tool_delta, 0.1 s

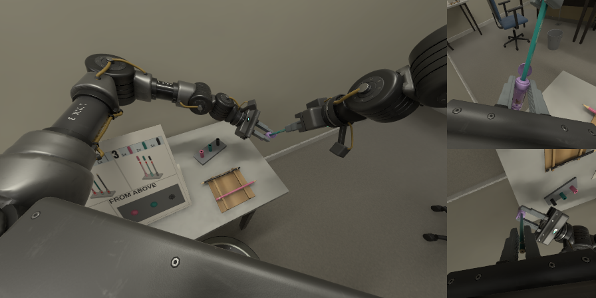R 210 317 334, -31 81 50, -92 -13 -36, 12. L 171 415 395, 86 46 -21, -40 35 -85, 23. Base. Head 14 52. Camera 549, 0 78 62, 100 0 0

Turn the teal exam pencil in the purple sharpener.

R500500503500500500509 L502500500500501500477 B500500500
